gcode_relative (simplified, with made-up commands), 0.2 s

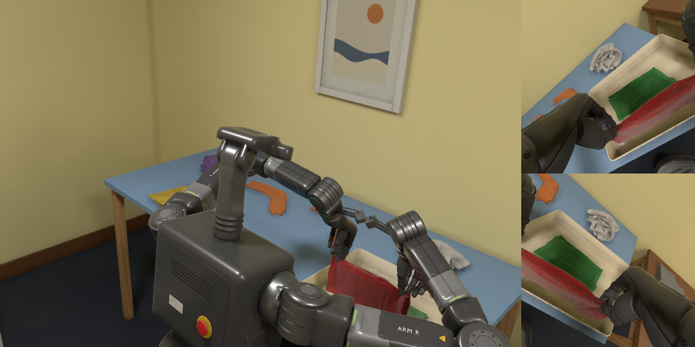R 425 -247 965, -14 0 -99, 99 -1 -14, 0, tips 15 35 124, 21 50 126, 5 49 125, -13 47 122, -27 49 109. L 428 -43 966, -14 0 -99, -99 1 14, 1, tips 15 -35 125, 21 -52 126, 3 -52 126, -13 -47 122, -28 -49 109. Base. Camera -583 -713 1721, 65 64 -40, 71 -70 3

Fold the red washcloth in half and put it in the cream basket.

T1 G91 G1 X-1.6 Y0.4 Z-23.7
T2 G91 G1 X-1.8 Y0.5 Z-24.3 A0.0 B0.0 C0.0 S0.0
